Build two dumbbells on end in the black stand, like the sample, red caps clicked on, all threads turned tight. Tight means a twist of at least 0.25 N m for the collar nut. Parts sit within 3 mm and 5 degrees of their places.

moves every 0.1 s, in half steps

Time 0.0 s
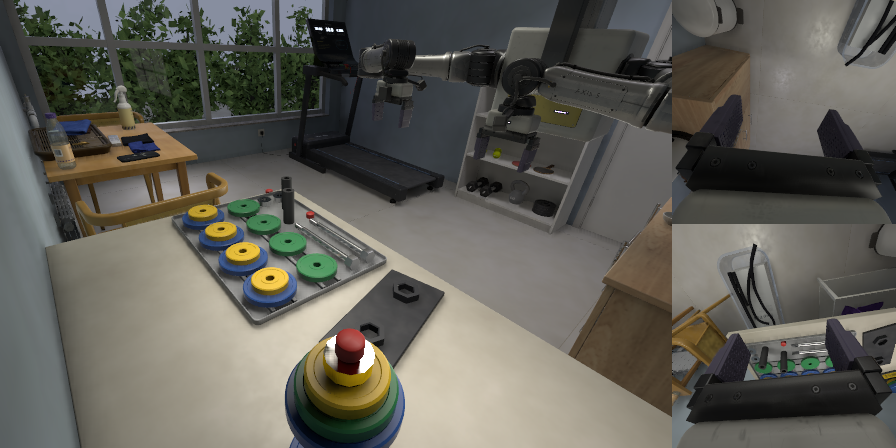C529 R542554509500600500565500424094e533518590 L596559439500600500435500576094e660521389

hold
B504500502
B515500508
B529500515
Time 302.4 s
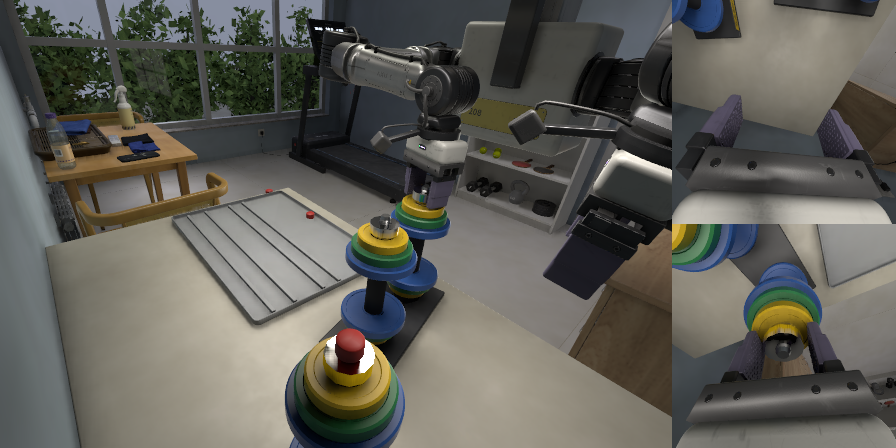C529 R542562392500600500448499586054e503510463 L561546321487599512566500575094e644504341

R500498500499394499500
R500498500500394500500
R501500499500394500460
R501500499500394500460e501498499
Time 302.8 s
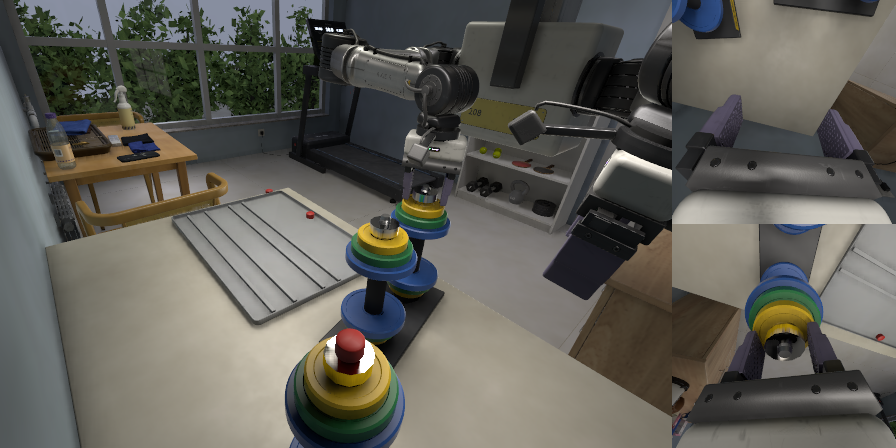C529 R542562392500600500403500522054e503511463 L561546321487599512566500575094e644504341

R500500500500402500460
R500500500500440500500
R500500500500478500500
R500500500500496500460
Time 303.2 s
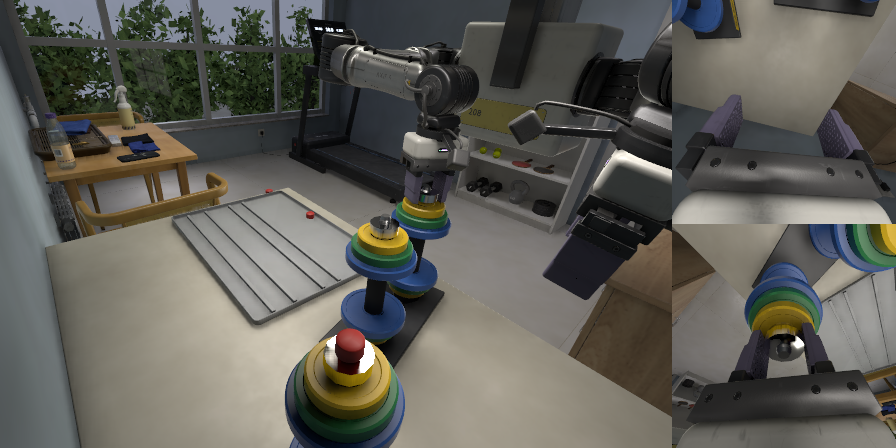C529 R542562392500600500403500476042e503511463 L561546321487599512566500575094e644504341

R503500500500500500490
R503500500500500500490
R503500500500500500490
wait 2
R501500501500544500500
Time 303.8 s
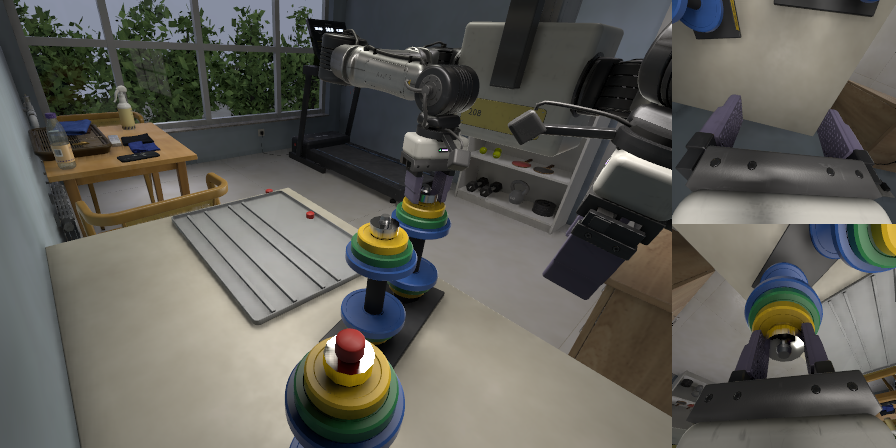C529 R542562392500600500402500479042e503511463 L561546321487599512566500575094e644504341

R501500501500590500500
R503500500500606500500e501494499
R503500500500606500500
R501500501500606500500
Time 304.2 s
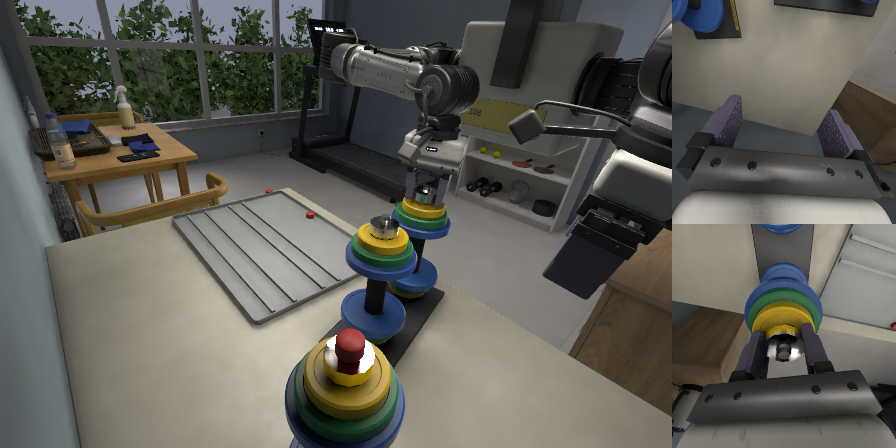C529 R542562392500600500416500554042e503510463 L561546321487599512566500575094e644504341

R501500501500606500500e501492499
R500500500500606500500
R500500500500606500500
R501500501500606500500e501492499
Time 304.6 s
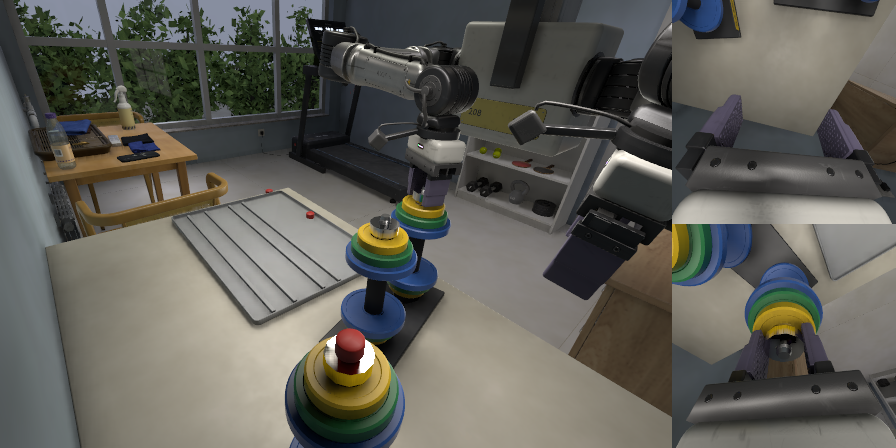C529 R542562392500600500480500598042e503509463 L561546321487599512566500575094e644504341

R501500501500606500500
R501500501500606500500
R501500501501606499500e503492497
R501500501501606499500
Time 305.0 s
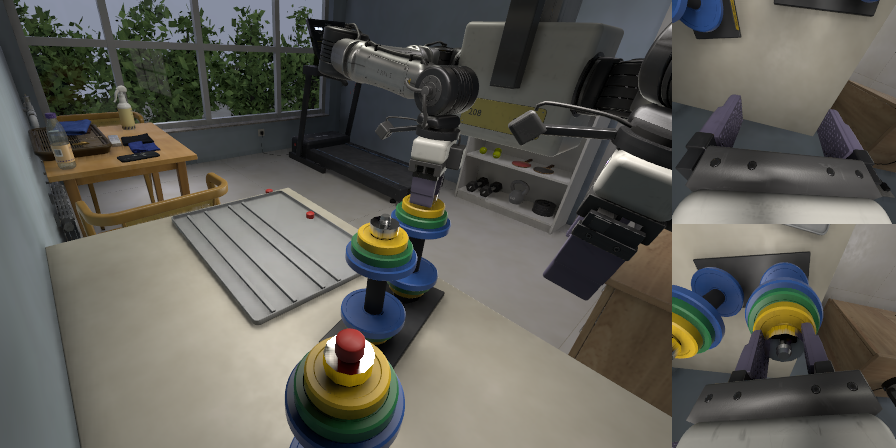C529 R542562392500600500556500583042e503508463 L561546321487599512566500575094e644504341

R501500501501606499500
R501500501501606499500e503490497
R503500500501606499500
R503500500501606499500
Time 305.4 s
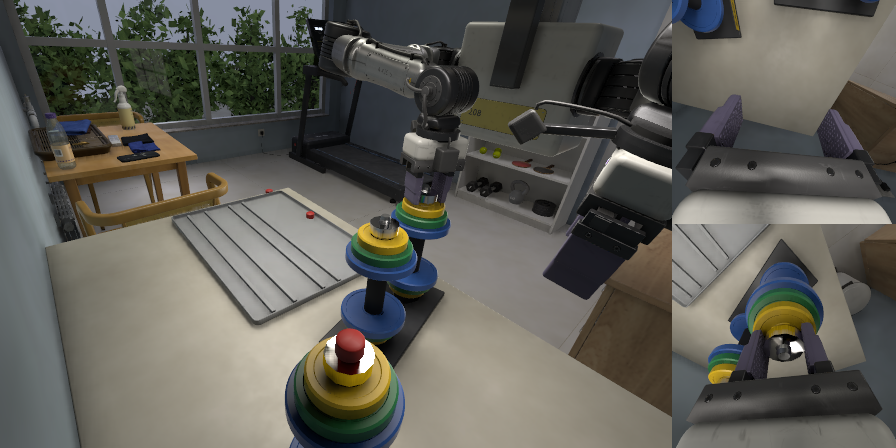C529 R542562392500600500598501518042e504506463 L561546321487598512566500575094e644504341

R503500503501606499500e503490497
R503500503501606499500
R501500501500606497500
R501500501500606497500e503490497
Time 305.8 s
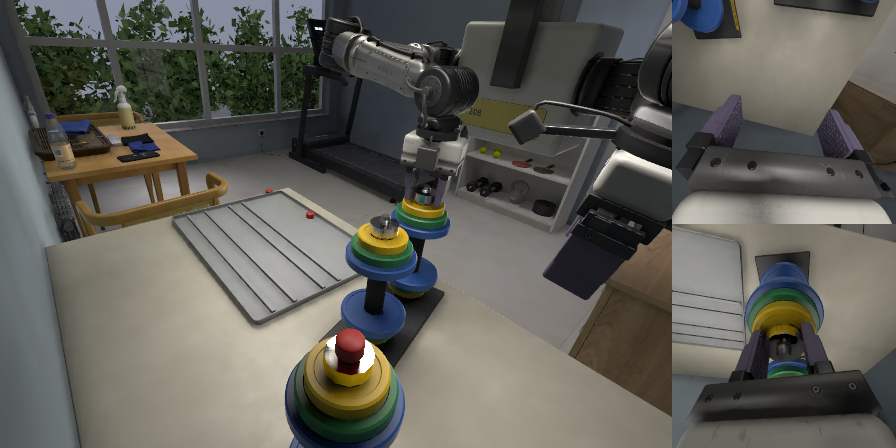C529 R542562392500600500582500442042e504504463 L561546321487599512566500575094e644504341

R503500500500606497500
R503500500500606500500
R503500500499606499500e501488501
R501500501499608499500
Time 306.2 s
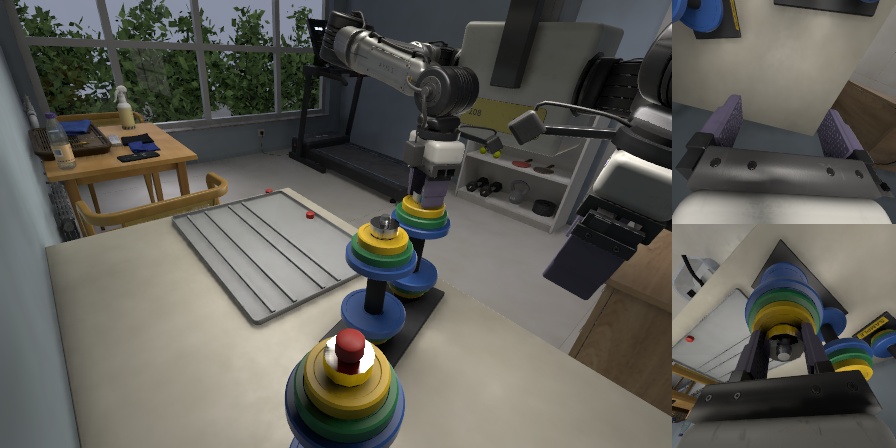C529 R542562392500600500515500401042e505502463 L561546321487599512566500575094e644504341

R503500500499606499512
R503500500499606499500e504484499
R503500500499598499500
R503500500500562500500
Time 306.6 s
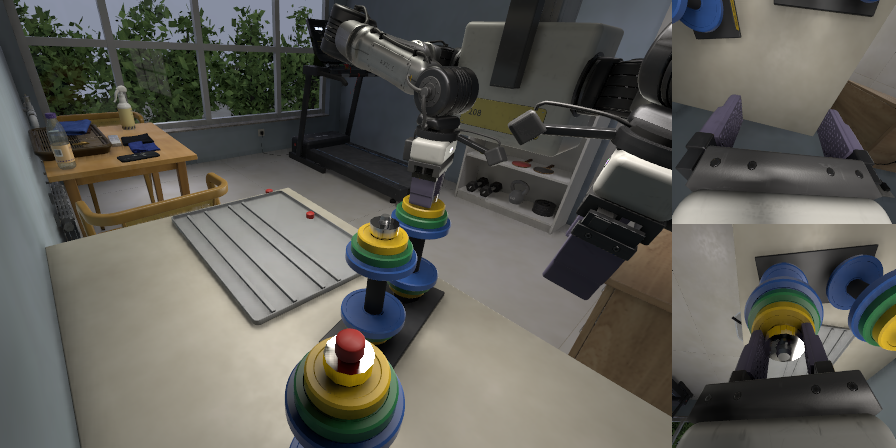C529 R542562392500600500445500416043e505499463 L561546321487599512566500575094e644504341

R503500500500522500500
hold
hold
hold
hold
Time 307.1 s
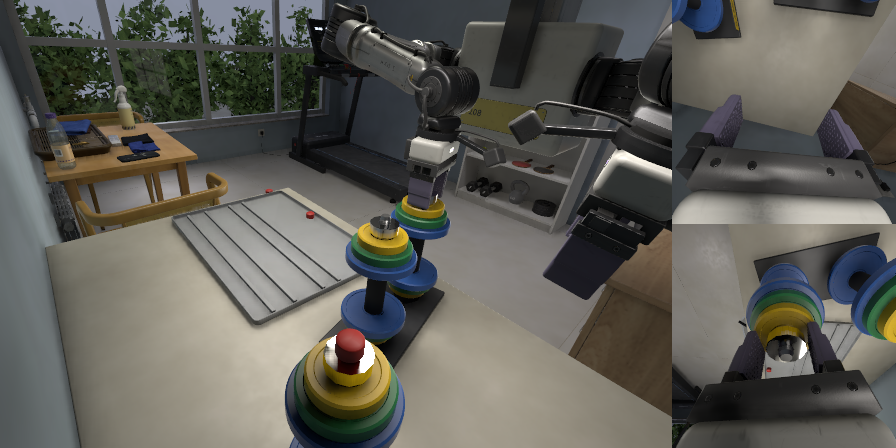C529 R543562392500600500442500419054e506499463 L561546321487599512566500575094e644504341

hold
R500500500500456500500
R500500500500412500500
R499500501500396500500e496512501
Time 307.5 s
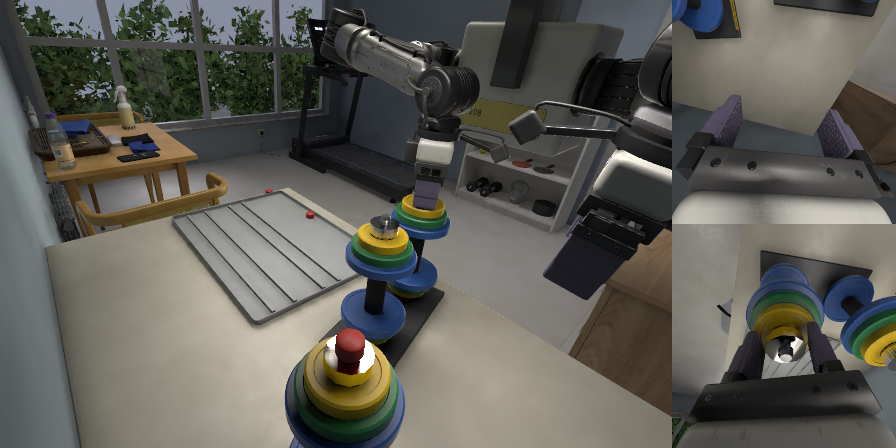C529 R543562392500600500480500402054e505500463 L561546321487599512566500575094e644504341

R500500500500394500500
R500500500500394500500
R500500500500394500500e497508503
R500500500500394500500
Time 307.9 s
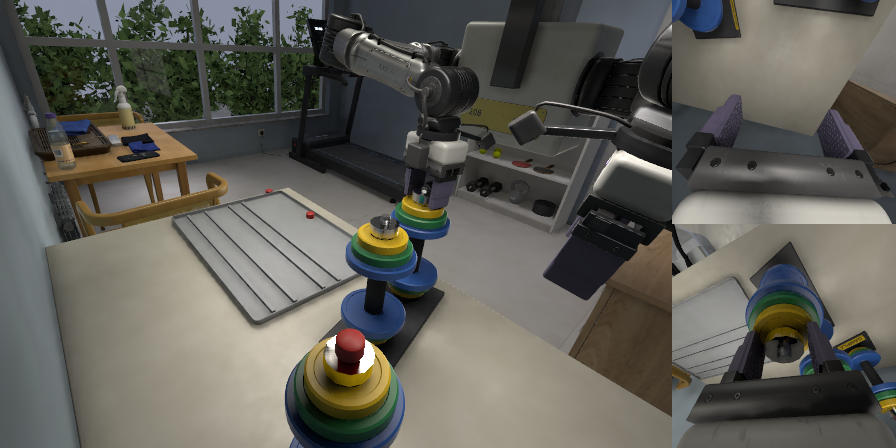C529 R543562392500600500556500417054e504503463 L561546321487599512566500575094e644504341

R499500499500394500500
R499500499500394500500e499512499
R499500501500394500500
R499500501500394500500
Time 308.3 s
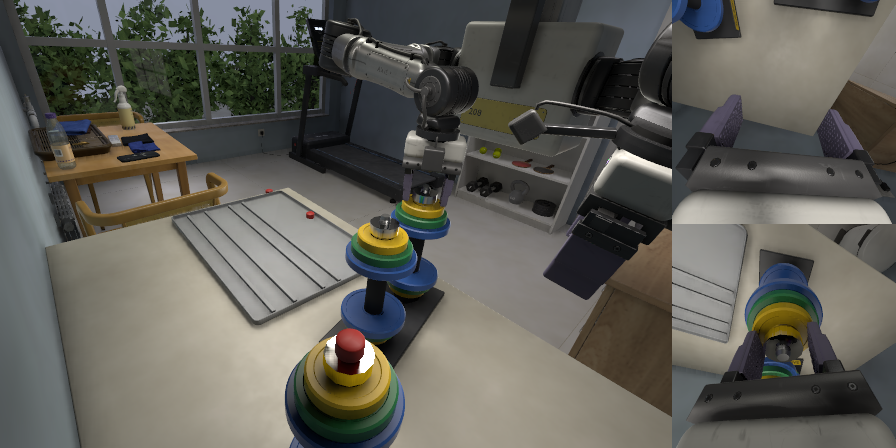C529 R542562392500600500598500483054e504505463 L561546321487599512566500575094e644504341

R500500500501396501500e500504500
R501498499501396501500
R501500499500394500500
R500500500500394500500e499506501
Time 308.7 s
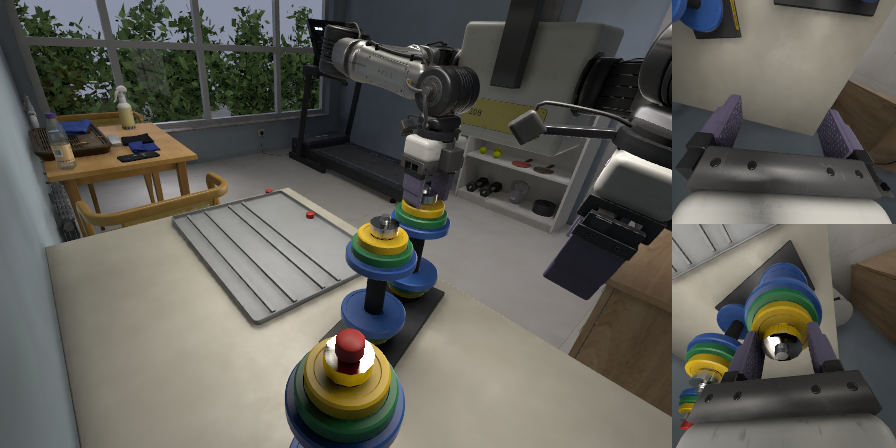C529 R542562392500600500581500558054e504507463 L561546321487599512566500575094e644504341

R499500501500394500500
R500500500500394500500
R500500500500394500500e499504501
R500500500500394500500
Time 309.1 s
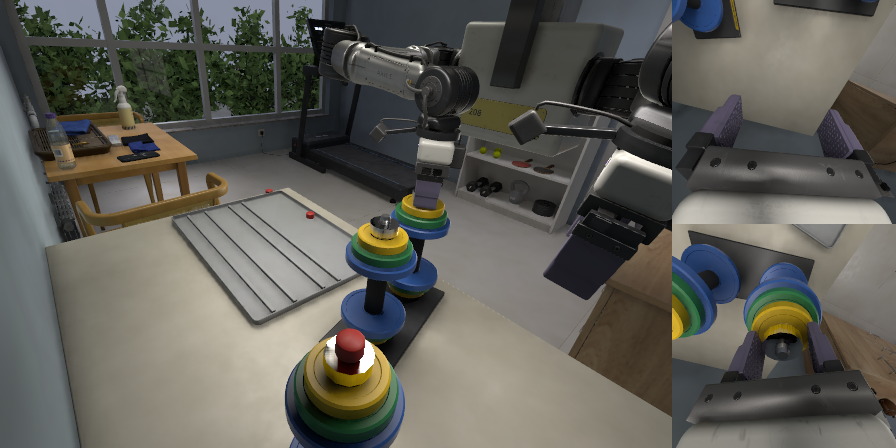C529 R542562392500600500515500599054e503508463 L561546321487599512566500575094e644504341

R500500500500394500500
R500500500500394500500e500500500
R500500500500394500500
R500500500500394500500
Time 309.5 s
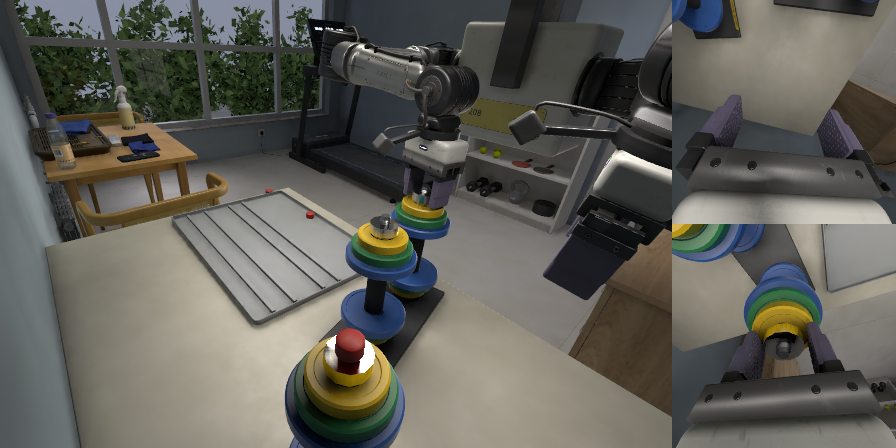C529 R542562392500600500440500580054e503509463 L561546321487599512566500575094e644504341

R500500500500394500500
R500500500500394500500e500500500
R500500500500394500460
R500498500500394500460
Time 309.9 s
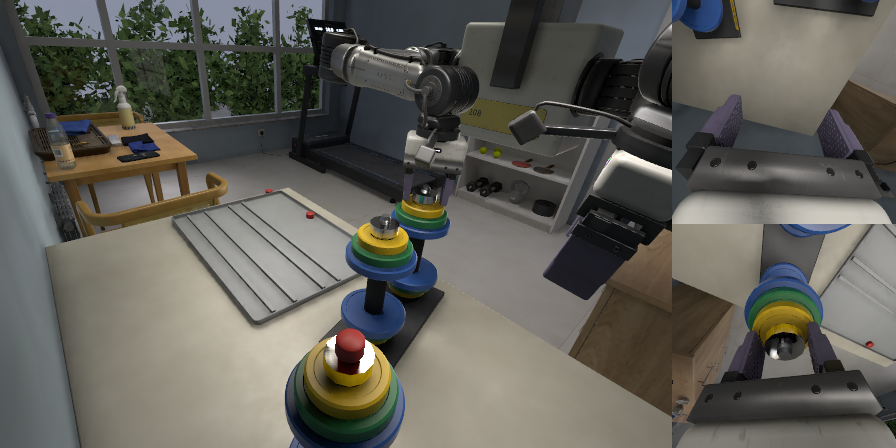C529 R542562392500600500401500512054e503510463 L561546321487599512566500575094e644504341

R500500500500402500460
R500500500500440500460
R500500500499478499460
R501500499500496500490
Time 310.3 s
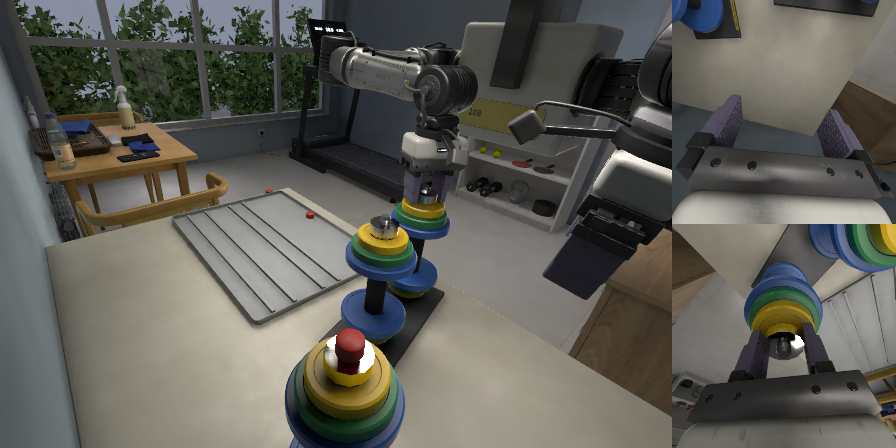C529 R542562392500600500403500475043e503512464 L561546321487599512566500575094e644504341

R501500499500500500490
R501500499500500500490
hold
hold
hold
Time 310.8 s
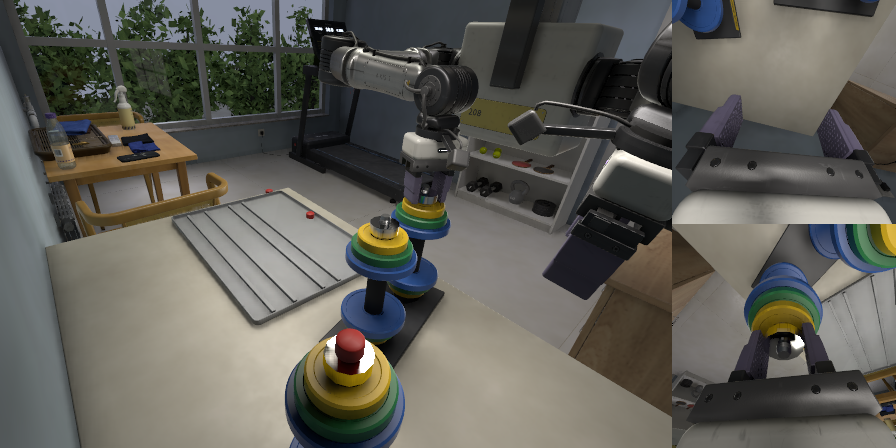C529 R542562392500600500403500475043e503512464 L561546321487599512566500575094e644504341

hold
R500500500500544500500e501490499
R500502500500590500500
R501502499500606500500
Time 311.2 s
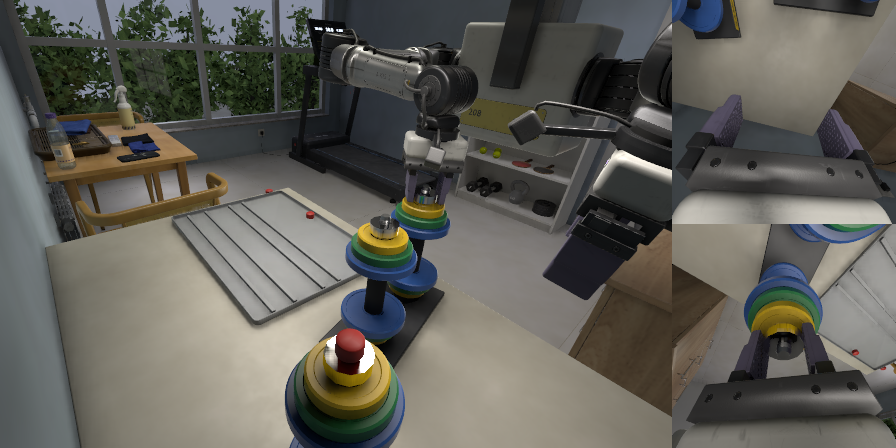C529 R542562392500600500402500518043e503511464 L561546321487599512566500575094e644504341

R503502500500606500500e501494499
R500502500500606500500
R500502500500606500500
R500502500500606500500
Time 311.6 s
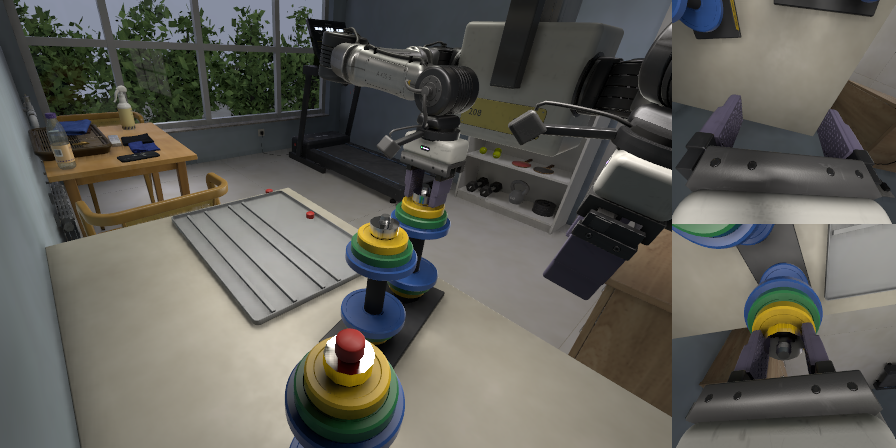C529 R542562392500600500444500583043e503510463 L561546321487599512566500575094e644504341

R500500500500606500500e501494499
R500500500500606500500
R500502500500606500500e501492499
R499502501500606500500
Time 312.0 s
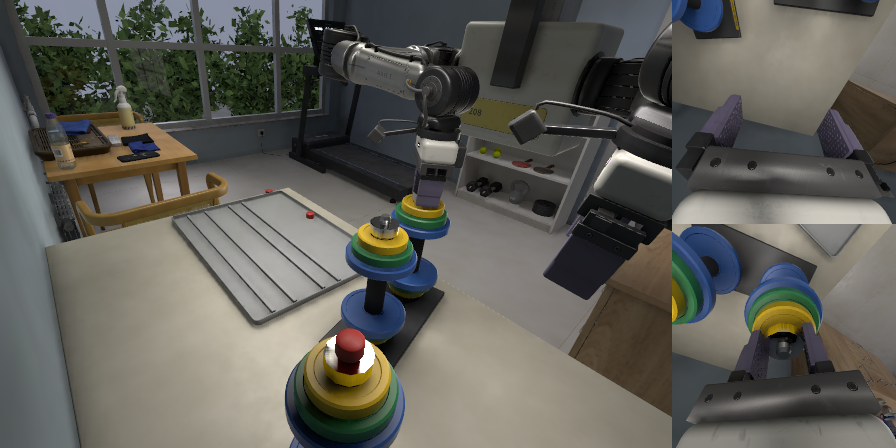C529 R542562392500600500520500598043e503509463 L561546321487599512566500575094e644504341

R499502501500606500500
R499502501500606500500e501494499
R500502503500606500500
R500502503500606500500e503490497
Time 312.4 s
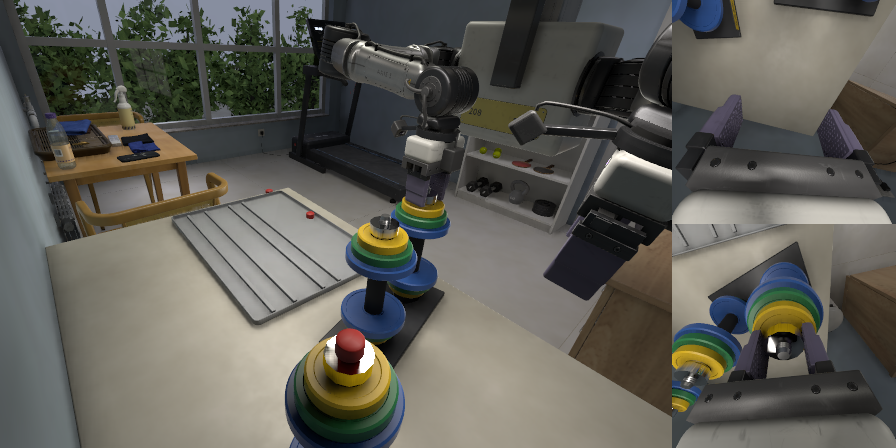C529 R542562392500600500584500554043e504507463 L561546321487599512566500575094e644504341

R500502503500606500500
R500502503501606499500
R500502503501606499500e503490497
R501502501501606499500
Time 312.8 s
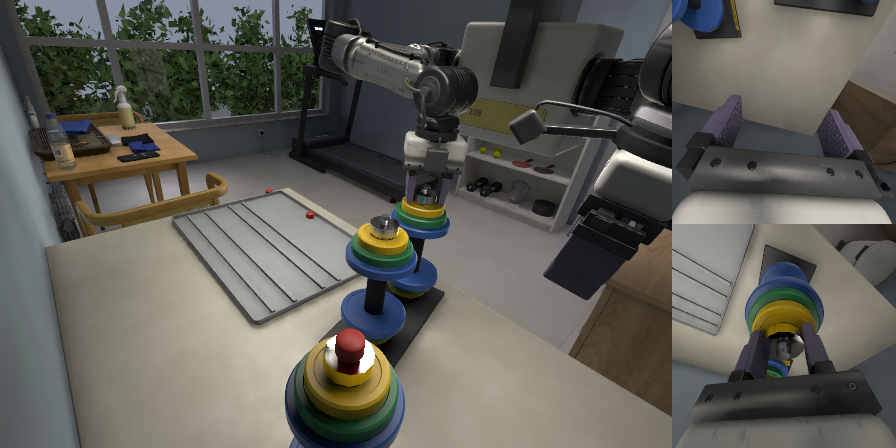C529 R542562392500600500597500478043e504505463 L561546321487599512566500575094e644504341

R503502503500606500500
R503502503500606500500e503490497
R501502501501606499500
R501502501501606499500
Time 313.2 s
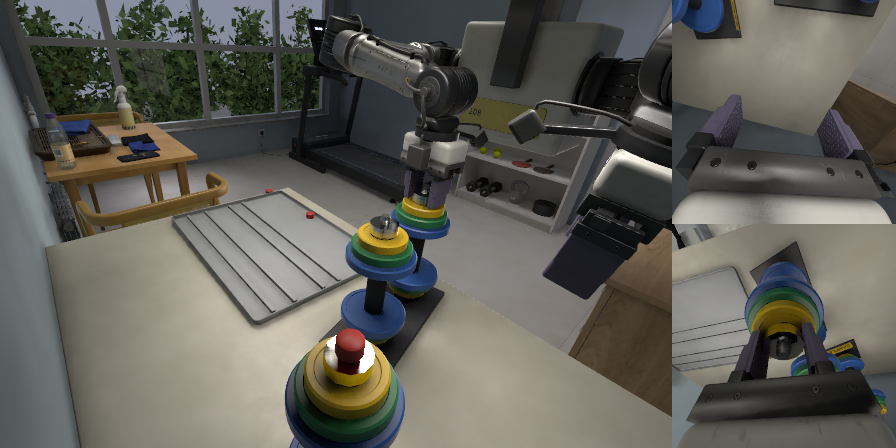C529 R542563392500600500552500415043e504503463 L561546321487599512566500575094e644504341

R503502503500606500500e503486500
R503502503500606500500
R501502501500606500511
R501500501500606500500e503488500
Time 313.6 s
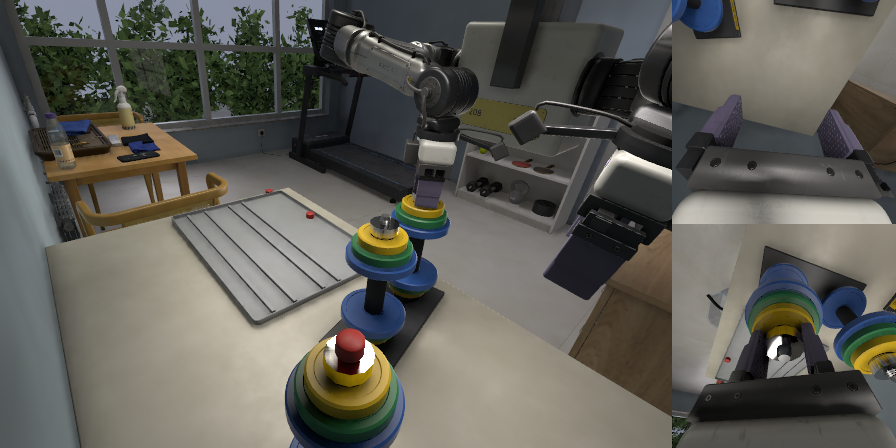C529 R542563392500600500476500403042e505501463 L561546321487599512566500575094e644504341

R500500500500600500500
R499500501500492500500
hold
hold
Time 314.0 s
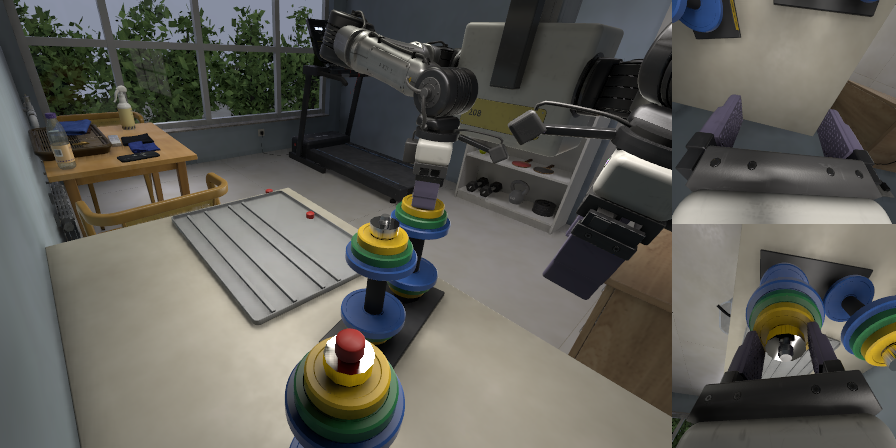C529 R542563392500600500471500404054e505501463 L561546321487599512566500575094e644504341

hold
hold
R500498500500456500500
R501498499500412500460e499504501
R500498500500398500460
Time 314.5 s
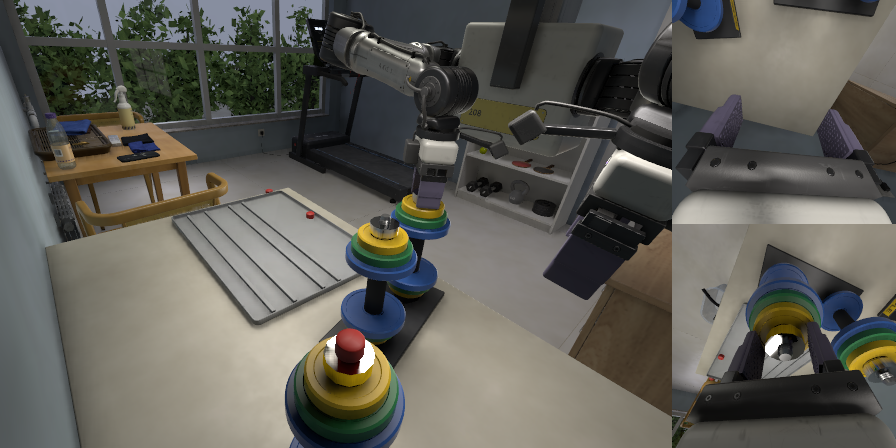C529 R542562392500600500502500400054e505502463 L561546321487599512566500575094e644504341

R500498500500404500460
R500500500500440500500
R500500500500478500500
R500500500500496500460
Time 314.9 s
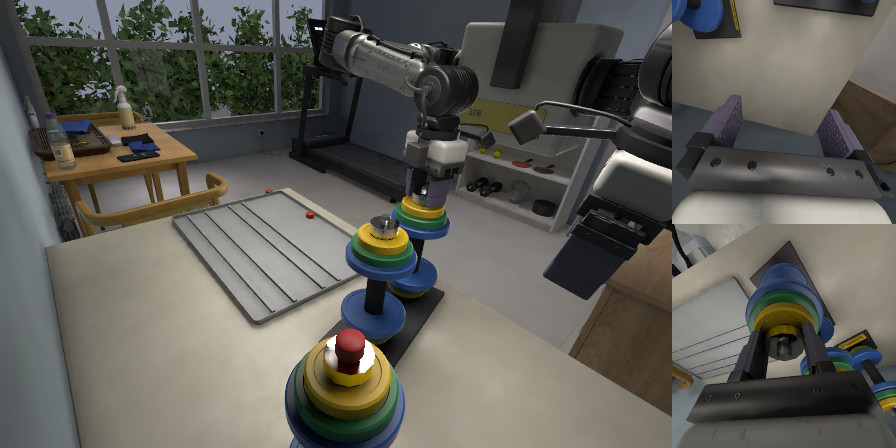C529 R542562392500600500547500412044e504504463 L561546321487599512566500575094e644504341

R500500500500500500490
R500500500500500500490
R500500500500500500490
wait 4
R500500500500516500500
R500500500500532500500e503492497
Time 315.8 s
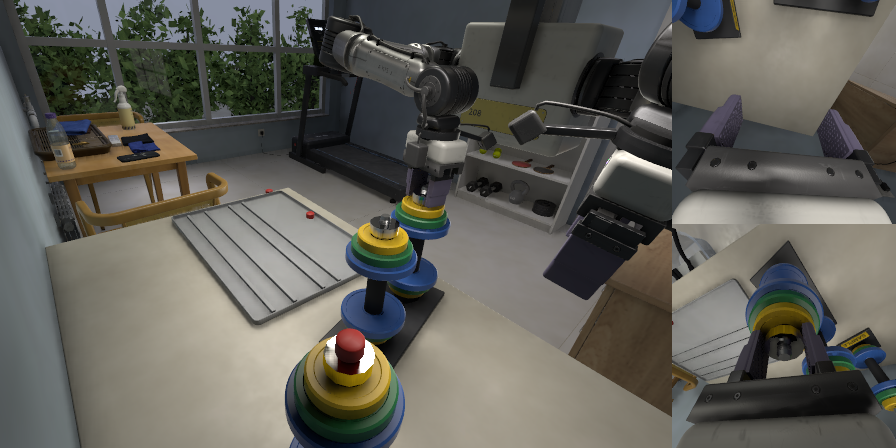C529 R542562392500600500541500409044e504504463 L561546321487599512566500575094e644504341

R500500500500538500500
R500500500500540500500
R500500500500540500500
R500500500500538500500
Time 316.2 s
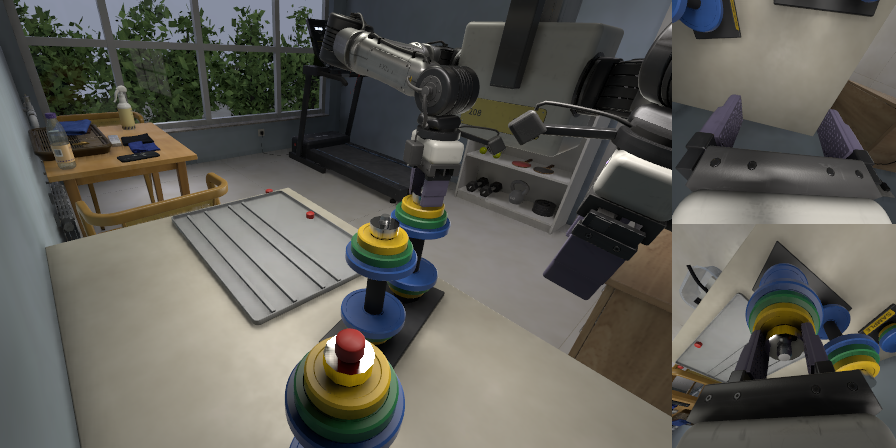C529 R542562392500600500514500401043e505502463 L561546321487599512566500575094e644504341

R500500500500538500500
R499500501500538500514
R499500501500526500500
hold
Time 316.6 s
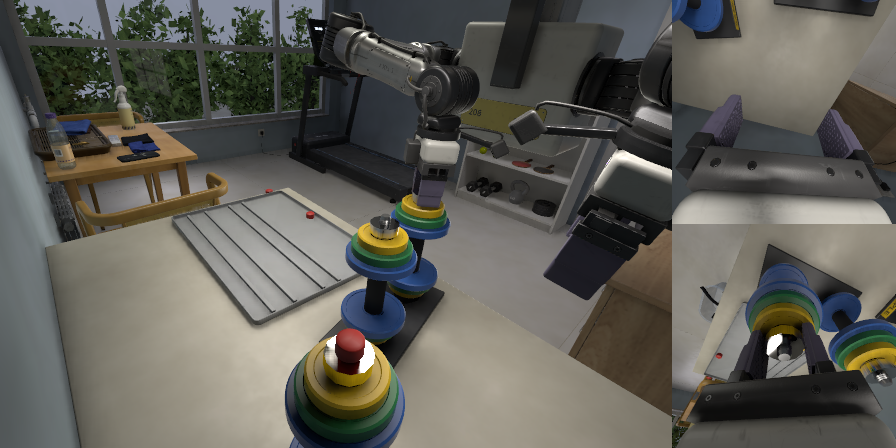C529 R542562392500600500495500400043e505502463 L561546321487599512566500575094e644504341

hold
hold
hold
hold
hold
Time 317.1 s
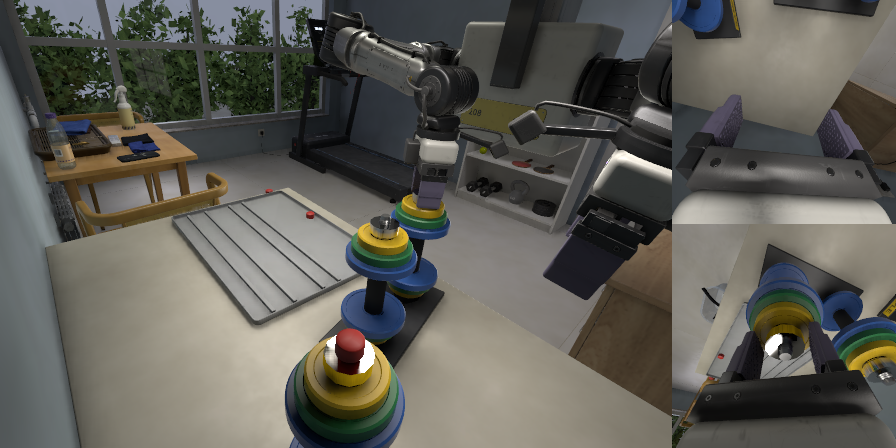C529 R542562392500600500493500400057e505502463 L561546321487599512566500575094e644504341

R500486500e503484500
R500470500
R499452501500498500500
R495444507500496500500
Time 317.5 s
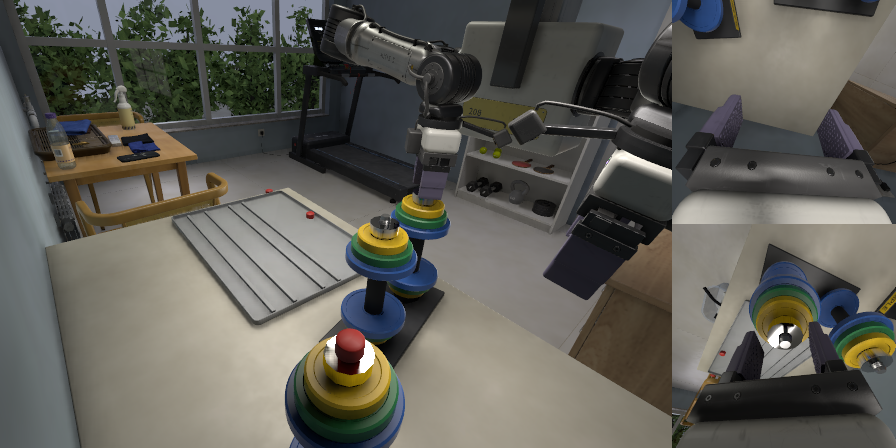C529 R542556392500600500494500400057e505498464 L561546321487599512566500575094e644504341

R483454523500488500500
R471472540500480500500
R455498560500470500500
R443518577500462500500e448508577
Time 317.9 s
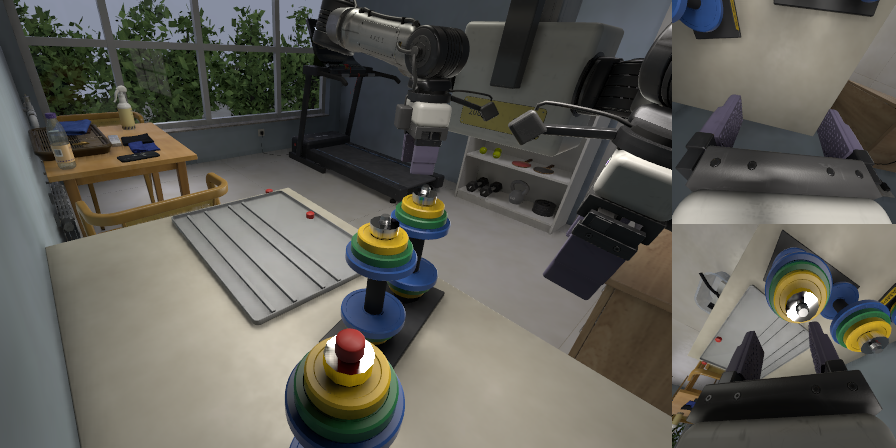C529 R536550400500600499508499400057e499495473 L561546321487599512566500575094e644504341

R437534588500456500500e446514590
R434542590500452500486
R433546593501452499500
R433544593503452500500
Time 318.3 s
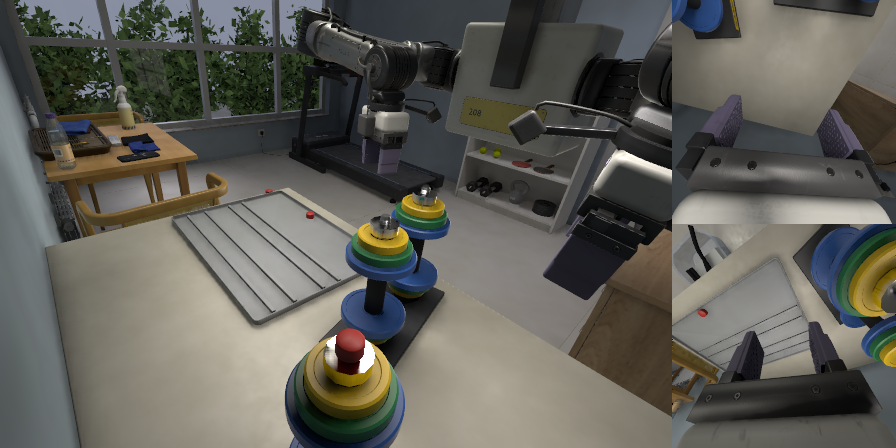C529 R522558420500600499542499409057e487500494 L561546321487598512566500575094e644504341

R432544592501452501500
R432546592500452500500e477522605
R432546592500452500500
R432544592501452501500
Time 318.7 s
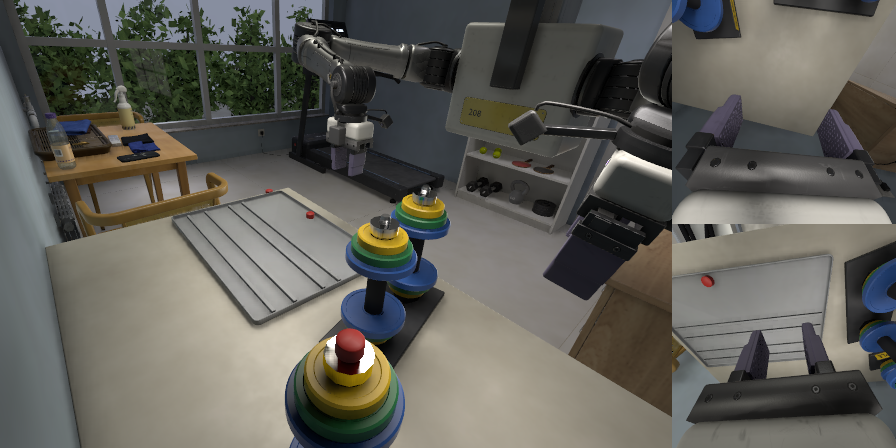C529 R507568440500600499572499430043e482506517 L561546321487598512566500575094e644504341

R432544592501452501500
R432544592500452500500
R432546592500452500500e510516600
R432546592501452501500
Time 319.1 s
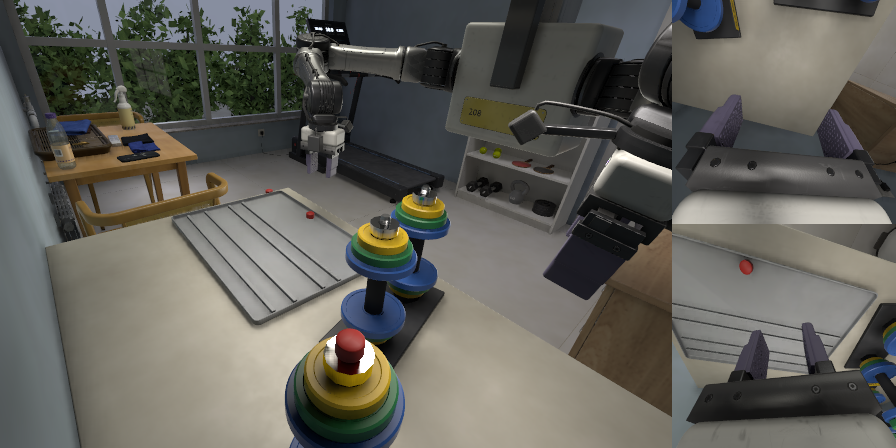C529 R492578460500600499592499460043e483512539 L561546321487598512566500575094e644503341

R432544592501452501500
R432546592500452500500
R432544592500452500500
R432544592501452501500
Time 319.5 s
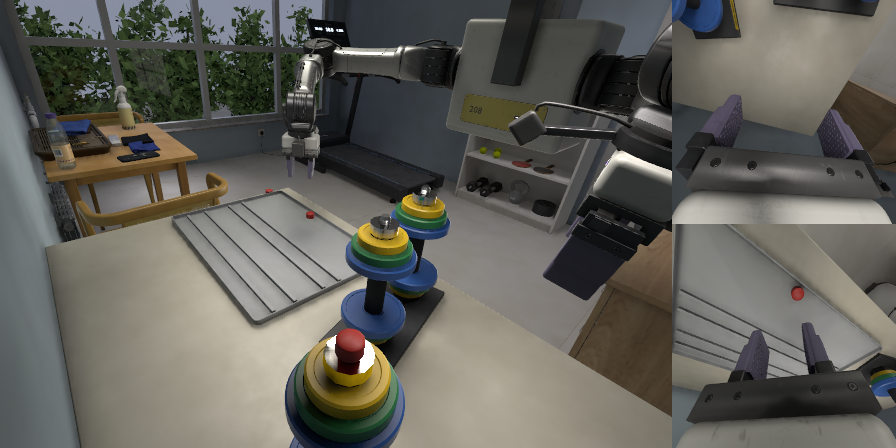C529 R477588481501600500600499495043e488516557 L561546321487598512566500575094e644503341

R432544592501450501500
R432544592500450500500
R432544592500452500500
R434544590500452500500
